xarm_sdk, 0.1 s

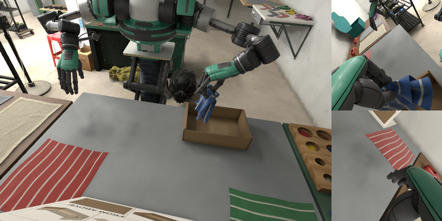R 458 -195 922, 0 -1 -100, 97 26 0, 96, tips 15 -13 123, 21 106 124, 4 106 125, -13 107 122, -27 102 104. L 489 336 989, 1 -16 -99, -1 99 -16, 1, tips 16 -35 125, 23 -51 126, 4 -50 125, -12 -47 122, -28 -88 110. Base. Camera 1057 269 1357, -76 -10 -65, -18 98 5
right.set_servo_cartesian([458.2, -194.7, 922.4, -179.8, 0.4, 105.1])
right.set_gripper_position(850)
right.move_thumb(14.9, -12.7, 122.8)
right.move_index(20.7, 105.7, 124.2)
right.move_middle(4.1, 105.9, 125.3)
right.move_ring(-12.6, 107.0, 121.9)
right.move_little(-27.4, 101.6, 103.7)
left.set_servo_cartesian([489.0, 336.3, 989.2, -170.9, 0.4, -179.3])
left.set_gripper_position(7)
left.move_thumb(15.8, -35.0, 125.3)
left.move_index(22.8, -51.4, 126.0)
left.move_middle(4.1, -50.2, 125.5)
left.move_ring(-12.2, -46.8, 121.7)
left.move_little(-27.7, -88.1, 109.6)
base.move(0.0, 0.0, 0.0)

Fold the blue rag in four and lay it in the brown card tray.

right.set_servo_cartesian([458.4, -194.8, 922.2, -179.7, 0.4, 105.3])
right.move_thumb(14.9, -12.8, 123.1)
right.move_index(20.7, 106.5, 124.2)
right.move_middle(4.1, 105.3, 125.3)
right.move_ring(-12.6, 107.1, 121.9)
right.move_little(-28.4, 104.4, 102.3)
left.set_servo_cartesian([489.5, 338.8, 972.0, -168.4, 0.5, -179.3])
left.set_gripper_position(0)
left.move_thumb(17.1, -56.0, 117.8)
left.move_index(20.2, -39.1, 120.8)
left.move_middle(4.6, -44.1, 122.4)
left.move_ring(-12.1, -46.5, 121.6)
left.move_little(-27.9, -89.4, 109.2)
base.move(0.0, -0.1, 0.0)
